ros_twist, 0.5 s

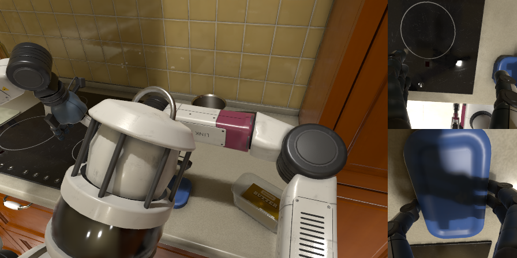R 540 80 921, 0 6 -100, -100 0 0, 91, tips 0 -55 145, 23 54 147, 0 54 147, -23 90 139. L 559 290 1040, 30 0 -95, 0 -100 0, 126, tips 0 76 145, 23 -74 147, 0 -74 147, -23 -74 147. Camera 166 -148 1436, 76 24 -60, 29 -96 -2

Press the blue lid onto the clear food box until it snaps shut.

right_twist: {linear: {x: 0.001, y: -0.012, z: 0.123}, angular: {x: -0.09, y: 0.00, z: -0.02}}
right_gripper: {position: 0.076}
right_thumb: {thumb_x: 0.000, thumb_y: 0.000, thumb_z: 0.000}
right_index: {index_x: 0.000, index_y: 0.000, index_z: 0.000}
right_middle: {middle_x: 0.000, middle_y: 0.000, middle_z: 0.000}
right_ring: {ring_x: 0.000, ring_y: 0.000, ring_z: 0.000}
left_twist: {linear: {x: 0.000, y: 0.000, z: 0.000}, angular: {x: 0.00, y: 0.00, z: 0.00}}
left_gripper: {position: 0.126}
left_thumb: {thumb_x: 0.000, thumb_y: 0.000, thumb_z: 0.000}
left_index: {index_x: 0.000, index_y: 0.000, index_z: 0.000}
left_middle: {middle_x: 0.000, middle_y: 0.000, middle_z: 0.000}
left_ring: {ring_x: 0.000, ring_y: 0.000, ring_z: 0.000}
